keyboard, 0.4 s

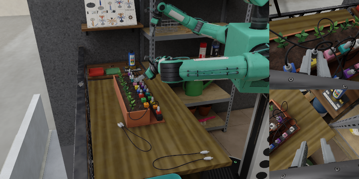R 118 365 1662, -28 95 14, 31 -5 95, 30. L 8 579 1299, -76 60 25, 31 0 95, 12. Base. Camera 1569, -1 45 89, 100 2 0

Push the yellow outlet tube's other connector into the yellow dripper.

L> a1 f3 s1 x12
